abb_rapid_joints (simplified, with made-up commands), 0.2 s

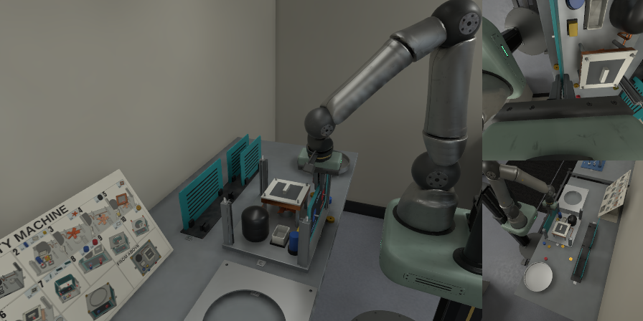R joints -1 1 29 131 -16 56 -50, 332 113 190, 0 -26 -97, 100 2 0, 4. Torso joints 511. Base. Camera 174 906 671, 42 -79 -44, -90 -44 -5
MoveAbsJ [-1.5,1.4,29.2,131.1,-16.3,56.4,-50.5], v10, fine, tool0;
g_MoveTo 3.7;
Set_torso [510.8];
Set_base [0.0,0.0,0.0];

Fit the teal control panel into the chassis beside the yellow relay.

MoveAbsJ [-1.9,4.1,29.1,132.9,-18.7,52.7,-47.5], v150, fine, tool0;
g_MoveTo 0.0;
